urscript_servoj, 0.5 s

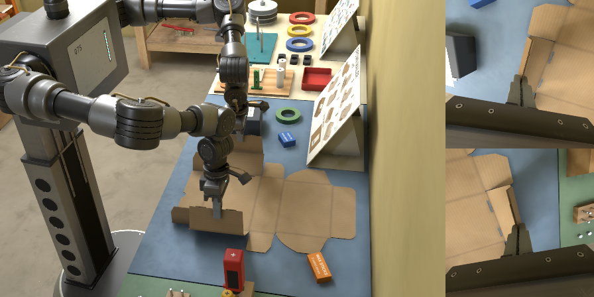R joints 92 14 -115 84 -74 0 -26, 556 -185 119, 2 -17 -98, 11 -98 17, 2. L joints 92 14 -115 93 -76 0 -5, 511 175 118, -3 18 -98, 12 -98 -18, 2. Torso joints 810. Base. Camera 939 -1105 1103, -29 74 -61, 95 32 -6
servoj([1.6048, 0.2401, -2.0116, 1.4707, -1.2988, -0.0051, -0.4530]) # right
rq_move(251) # right
servoj([1.6078, 0.2419, -2.0087, 1.6165, -1.3236, 0.0070, -0.0819]) # left
rq_move(251) # left
set_torso([0.810])
set_base([0.000, 0.000, 0.0000])

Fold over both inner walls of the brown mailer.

servoj([1.5239, 0.3990, -1.9978, 1.4565, -1.1190, 0.0055, -0.6203]) # right
rq_move(172) # right
servoj([1.5241, 0.4318, -1.9925, 1.6778, -1.1438, -0.0887, -0.2161]) # left
rq_move(172) # left
set_torso([0.820])
set_base([0.000, 0.000, 0.0002])
